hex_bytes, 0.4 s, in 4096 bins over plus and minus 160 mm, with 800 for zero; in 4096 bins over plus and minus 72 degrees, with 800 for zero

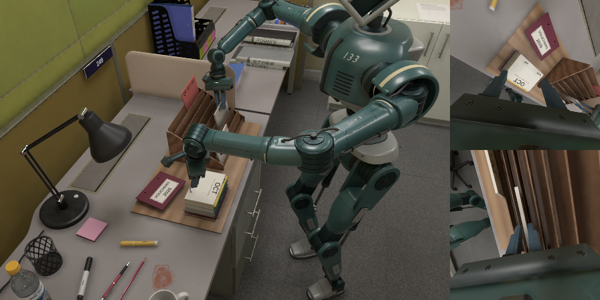R -32 914 1294, 8 93 -36, -94 19 29, 13. L -118 818 804, -16 94 30, -22 -33 92, 70. Base. Camera 1047, -1 67 74, 100 2 0

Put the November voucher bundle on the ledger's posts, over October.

8007FF805800800800FF28008008008008008005D1800800800
